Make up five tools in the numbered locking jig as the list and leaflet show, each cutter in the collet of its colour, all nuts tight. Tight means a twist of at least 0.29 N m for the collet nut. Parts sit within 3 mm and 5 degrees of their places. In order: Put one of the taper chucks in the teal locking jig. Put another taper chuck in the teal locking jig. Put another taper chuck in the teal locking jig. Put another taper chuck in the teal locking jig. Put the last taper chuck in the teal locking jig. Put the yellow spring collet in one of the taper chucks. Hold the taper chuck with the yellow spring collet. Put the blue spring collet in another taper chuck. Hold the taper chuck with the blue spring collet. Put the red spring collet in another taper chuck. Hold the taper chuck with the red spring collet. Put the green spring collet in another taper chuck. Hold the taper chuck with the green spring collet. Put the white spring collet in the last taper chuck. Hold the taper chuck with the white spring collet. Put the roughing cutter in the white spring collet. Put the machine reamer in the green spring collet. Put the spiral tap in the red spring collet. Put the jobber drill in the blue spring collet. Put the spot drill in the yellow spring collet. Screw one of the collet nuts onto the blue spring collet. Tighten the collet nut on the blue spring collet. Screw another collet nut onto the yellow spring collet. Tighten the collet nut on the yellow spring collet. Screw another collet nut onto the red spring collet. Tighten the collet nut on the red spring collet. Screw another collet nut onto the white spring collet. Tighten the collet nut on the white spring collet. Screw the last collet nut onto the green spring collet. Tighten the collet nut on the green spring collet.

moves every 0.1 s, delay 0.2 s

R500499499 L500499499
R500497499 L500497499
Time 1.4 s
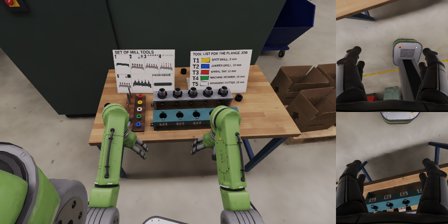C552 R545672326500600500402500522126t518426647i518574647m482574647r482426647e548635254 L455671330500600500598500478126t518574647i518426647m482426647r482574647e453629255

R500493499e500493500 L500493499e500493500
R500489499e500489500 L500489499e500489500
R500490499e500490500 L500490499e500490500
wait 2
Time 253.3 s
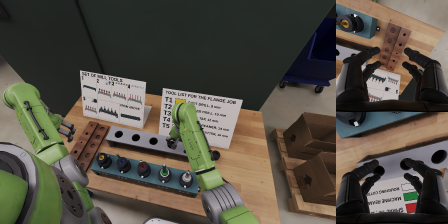C552 R516682341500600500409500540056t518464647i518536646m482536647r482464647e538634268 L383657339500600500400500493050t518533647i518467646m482467647r482533647e431610280

R557512499501485500500
R557513498501485499500
R556516497500485499500
R552521498500485499500
R546524498500485499500
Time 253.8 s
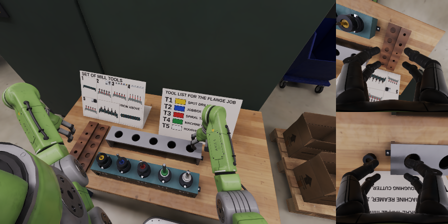C552 R545689342499600500401499514056t518464647i518536646m482536647r482464647e548635265 L383657339500600499400500493050t518533647i518467646m482467647r482533647e431610280

R531524498501488499500
R516520498501491500500
R506512499
hold
hold
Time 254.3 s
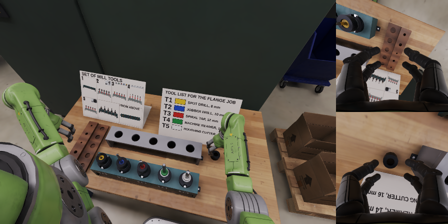C552 R564700341499600500400499491056t518464647i518536646m482536647r482464647e554637265 L383657339500600499400500493050t518533647i518467646m482467647r482533647e430610280

hold
R501507500500500499500t500503500i500497500m500497500r500503500
R502516501t500503499i500496500m500495499r500505499
R501525500t500508498i500489498m500489498r500512497
R501528500t500502500i500498500m500498500r500502500
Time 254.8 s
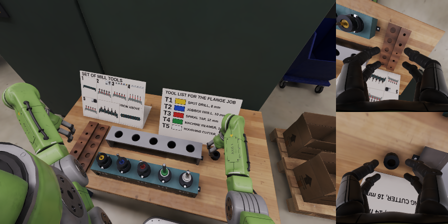C552 R565702342500600500401500490055t518465647i518536646m482536647r482464647e554637265 L383657339500600500400500493050t518533647i518467646m482467647r482533647e430611280

R501526499t500499501i500501501m500502501r500498501
R501519499t500500501i500499501m500499501r500500501
R500510498t500508500i500492500m500492500r500508500
Rt500512500i500488500m500488500r500512500
Rt500506500i500495500m500496500r500505500
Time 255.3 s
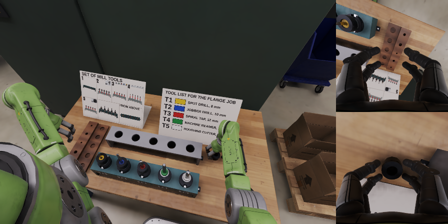C552 R565715342501600499401500490047t518468647i518531647m482531647r482469647e554638267 L383657339500600499400500493050t518533647i518467646m482467647r482533647e430611280

R501500499t500505498i500491497m500490497r500510497
Rt500512495i500481492m500480492r500520492
Rt500515494i500477491m500476490r500524490
R500498499500498500500t500514495i500479492m500477491r500523491
R500492498500491500500m500478492
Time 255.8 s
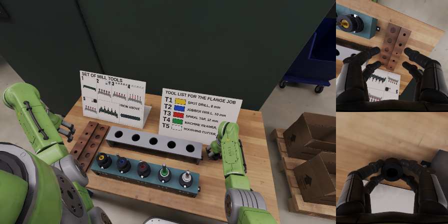C552 R565716342501600500401501490031t519477646i518523646m482524646r482476646e554638267 L383657339500600499400500493050t518533647i518467646m482467647r482533647e430611280

R498485497500483500500
R495477495500472500500
R490471491500463500500t499515494i500476490m500475490r500525490
R485465487500459500500t499518493i500473488m500472488r500528488
R481464484499458500500t499520492i500470487m500469486r500531486
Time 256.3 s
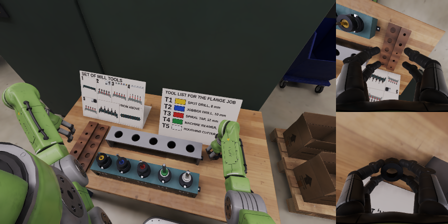C552 R564711341501600500405501467030t519477646i518523646m482523646r482477646e553638265 L383657338500600499400500493050t518533647i518467646m482467647r482533647e430610280

R479465482499458500500
R478466481499458500500
R477466480499458500500
R477466480499458501500
R477468479499459501500
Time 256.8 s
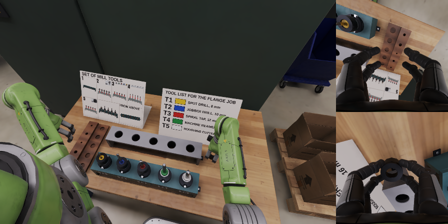C552 R554694334501600501452501412028t519478646i518522645m482522645r482477646e550637256 L383657339500600499400500493050t518533647i518467646m482467647r482533647e430610280

R476468479499458500500
R476469478499458500500
R476469478499458500500
R476469477499458500500
R476469477499458500500
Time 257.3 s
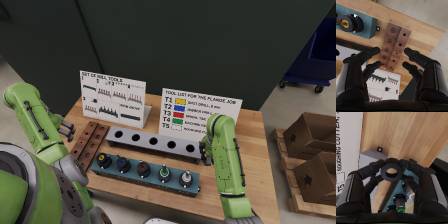C552 R542677324501600501523501403028t519478646i518522645m482522645r482477646e548632248 L383657339500600499400500493050t518533647i518467646m482467647r482533647e430610280

R475470476498458500500
R475472476498458500500
R475474476499458500500
R476476476499458500500e500484489
R479484479499459501500e501491492
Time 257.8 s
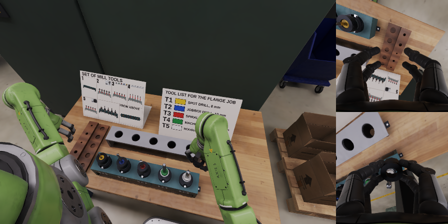C552 R529662313501600500583499444028t519478646i518522645m482522645r482477646e547622241 L383657339500600499400500493050t518533647i518467646m482467647r482533647e430611280

R483492483499460501500e501497495
R489502488499466500500
R494506493499475500500
R499505497499487501500
Ri501472488m501470487r501532486
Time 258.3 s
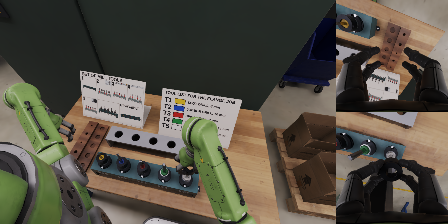C552 R519656304501600500599499511028t519478646i518522645m482522645r482477646e547618236 L383658339500600499400500492050t518533647i518467646m482467647r482533647e431611280

hold
hold
R501507499501500500500
R501516499501499500500
R501525499501498500500e502512496
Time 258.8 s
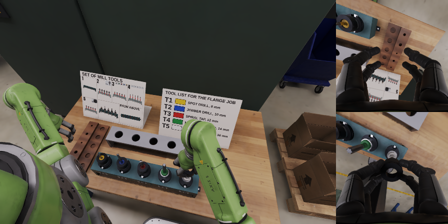C552 R519658303500600499598500522028t519478646i518522645m482522645r482477646e547618236 L383658339500600499400500493050t518533647i518467646m482467647r482533647e431611280

R501530499500497500500e502510495
R501533499
R501532499500498501500
R501529499501497501500
R501524498501497500500i501472488m501471487r501532486
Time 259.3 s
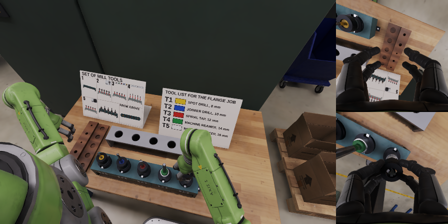C552 R519670303501600500597499525028t519478646i518522645m482522645r482477646e548623234 L383657339500600499400500493050t518533647i518467646m482467647r482533647e431610280

R501518498501498500500i501472488m501471487r501532486
R501512499i501472488m501470487r501532486
R501506499i501472488m501470487r501532486
Ri501471488m501470487r501531486
R500502499500499500500i501471488m501470487r501531486
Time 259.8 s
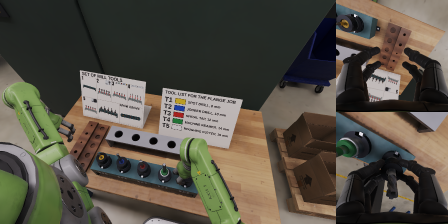C552 R519682304500600500596500529028t519478645i518522645m482522645r482477646e548629233 L383657339500600499400500493050t518533647i518467646m482467647r482533647e431610280

Ri501471488m501470487r501531486
Ri501471487m501470487r501531486
R501499499i501471487m501470487r501531486
Ri501471487m501470487r501531486
Ri501471487m501470486r501531485
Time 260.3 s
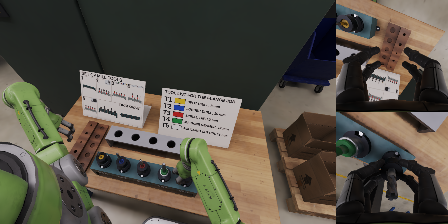C552 R519682304500600500596500530028t519478645i518522645m482522645r482477646e548629233 L383657339500600500400500493050t518533647i518467646m482467647r482533647e430610281

Ri502471487m502470487r501531486
Ri502471487m502470487r502531486
Ri502471487m502470487r502531486
Ri502471487m502470487r502531486
Ri502471487m502470487r502531486
Ri502471487m502470487r502531486
R501500499500515500500t499517493i502473489m502472488r502529487
R501501499500537500500t499516494i502474490m502473489r502528488
R500502499500553500500i502475490m502474490r502527489
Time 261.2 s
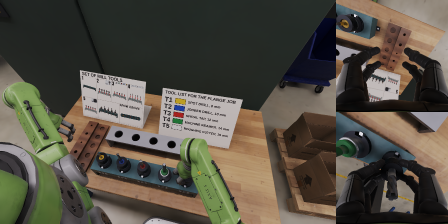C552 R519682304500600500596500528028t519478645i518522645m482522645r482477646e548629233 L383657339500600499400500493050t518533647i518467646m482467647r482533647e430610280

R500502499500558500500t498515494i502476490m502475490r502526489
R501501499500559500500i502476491m502475490r502526490
R501501499500560500500i502477491m502476490r502525490
R500502499500560500500i502477491m502476490r502525489
R500501499500559500500i502476491m502475490r502526489
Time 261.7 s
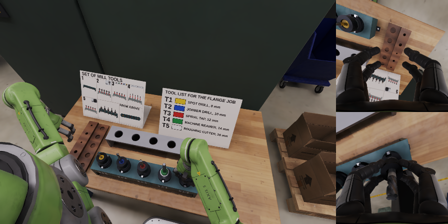C552 R519682304500600500579500439028t519478645i518522645m482522646r482477646e548632233 L383657339500600500400500493050t518533647i518467646m482467647r482533647e430610281

R500501499500559500500i502476491m502475490r502526490
R501501499500559500500i502475490m502474489r502526489
R500501499500560500500i502475490m502474489r502526489
R500501499500559500500i502475490m502474489r502526489
R501501499500559500500i502475490m502474489r502526489
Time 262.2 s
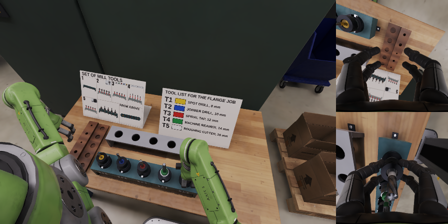C552 R519682304500600501487501401028t519478645i518522645m482523646r482477645e548637234 L383657339500600500400500493050t518533647i518467646m482467647r482533647e430610281

R501501499500559500500t499516494i502475490m502474489r502526489
R501501499500559500500i502475490m502474489r502526489
R501501499500559500500i502475490m502474489r502526489
R501501499500559501500i502475490m502474489r502526489
R501501499500559501500i502475490m502474489r502526489
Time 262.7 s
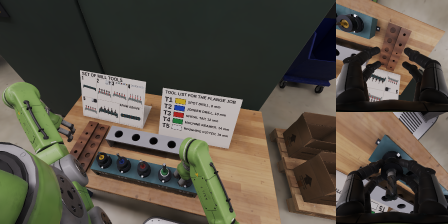C552 R519682304500600500412501452028t519478645i518522645m482523645r482477645e548640235 L383657339500600499400500493050t518533647i518467646m482467647r482533647e431610281

R501501499500560500500i502475490m502474489r502526489
R501501499500560500500i502475490m502474489r502526489
R501501499500559500500i502475490m502474489r502526489
R501501499500559500500t499515495i502476491m502475490r502525490
R501501499500559500500t499507497i501488496m501488496r501513496
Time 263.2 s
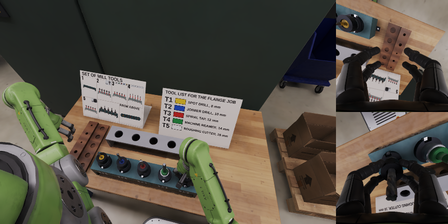C552 R519682304500600500421500561028t519478645i518522645m482522645r482477645e547644236 L383657339500600500400500493050t518533647i518467646m482467647r482533647e431610280

R501501499500559500500t499500500i500500501m500500501r500501500
R501501499500544500500t500499500i500501500m500501500r500499500
R501501499500522500500t500499500i500502500m500501500r500499500
R501501499500506500500t500499500i500502500m500502500r500499500
Rt500497500i500503500m500503500r500498500
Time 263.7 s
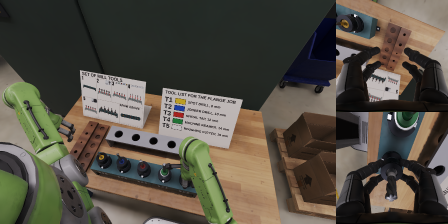C552 R519682304500600500499500600032t519476646i518524646m482524646r482475646e547646237 L383657339500600500400500493050t518533647i518467646m482467647r482533647e431610280

Rt500493500i500507500m500507500r500494500
R501500498500491500500t499492500i500508500r500493500
R501499498500471500500t499495501i500505501
R500499498500453500500t500499501r500498501
R500499499500445500500t500501501m500501501
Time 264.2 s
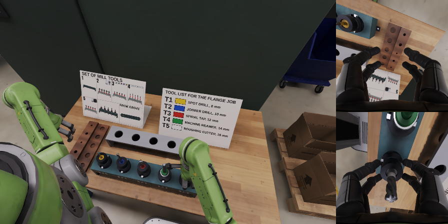C552 R519683303501600500493500600048t519468646i518531646m482531646r482469646e547646236 L383657339500600499400500493050t518533647i518467646m482467647r482533647e431610280

R501499499500443500500
R501499499500443500500r500501500
R501499499500443500500
R500499499500443500500
R501499499500444500500
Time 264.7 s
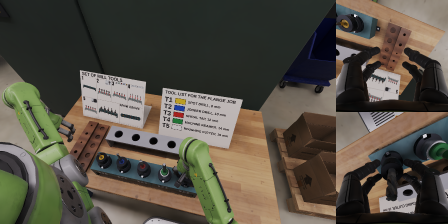C552 R519682304501600500413500550049t518468647i518533647m482532647r482468647e547644236 L383657339500600499400500493050t518533647i518467646m482467647r482533647e431610280

R501500498500444500500
R501499499500444500500
R501499499500443500500
R501499499500443500500
R501499499500444500500
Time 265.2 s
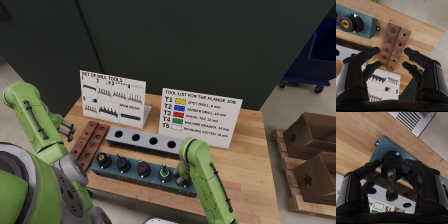C552 R519682304500600500411500454048t518468647i518533647m482532647r482468647e548641235 L383657339500600499400500493050t518533647i518467646m482467647r482533647e431610280

R500499499500444500500
R501499499500444500500
R501499499500443500500
R501499499500444500500
R500499498500443500500
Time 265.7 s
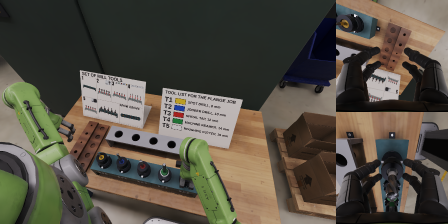C552 R519682304500600500491500400048t518468647i518533647m482532647r482468647e548637234 L383657339500600499400500493050t518533647i518467646m482467647r482533647e431610280

R500499498501444500500
R501499498500444500500
R501499499500444500500
R501499499500443500500
R501499499500443500500
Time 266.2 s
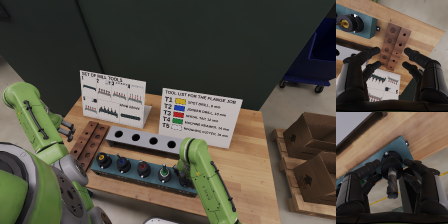C552 R519682303501600500579499439048t518468647i518533647m482532647r482468647e548634233 L383657339500600499400500493050t518533647i518467646m482467647r482533647e431610280

R501499499500443500500t500505500i500495500m500495500r500505500
R501499499500443501500t500510500i500489500m500489500r500510500
R501499499500452501500t500504499i500494499m500494499r500506499
R501499499500472500500t500501500i500498500m500498500r500501500e500491499 Le500501500
Rt500503499i500496499m500496499r500504499
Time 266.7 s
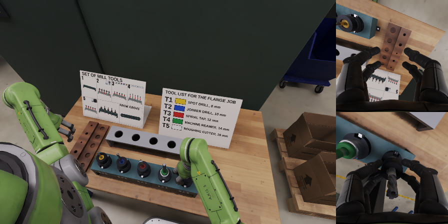C552 R519681303500600500594500534036t518475647i518526647m482526647r482474647e548629233 L383657339500600499400500493050t518533647i518467646m482467647r482533647e431610280

Rt500512497i500484495m500484495r500516495
Rt500517495i500476492m500477492r500524492
R500499499501509500500r500522493
R500499499501529500500t500516494i500476491m500477492r500523492
R501499499500547501500t500516494i500476491m500477491r500523492
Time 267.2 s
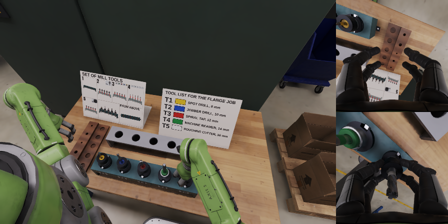C552 R519682303501600500588500547031t519477646i518524646m482523646r482476646e549628233 L383658339500600499400500492050t518533647i518467646m482467647r482533647e431611280

R501499499500555501500t499517494i500474490m500475490r500525491
R501499499500557500500
R500499499500557499500t499517494m500476491r500524491
R501499499500557500500i500475491m500477491r500523491
R501499499501557500500
